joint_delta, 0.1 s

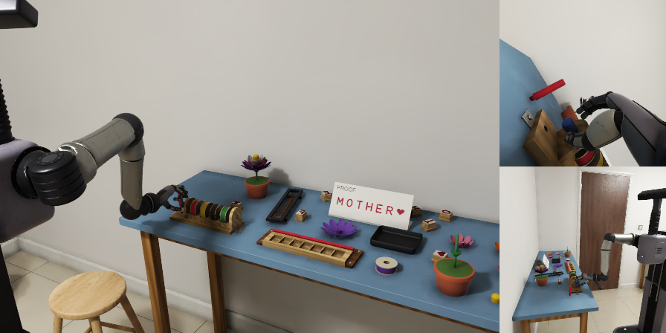R joints 101 -10 17 93 27 82 -28, 591 -48 62, 69 -26 -68, 70 0 71, 35, tips 13 16 105, 20 63 105, 5 63 106, -9 34 56. Torso joints 791. Base. Camera -546 -1046 740, 79 50 -35, 52 -85 -5

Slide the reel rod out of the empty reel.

R475502488461491482500499t500500500i500500500m500500500r500500499 B500500500
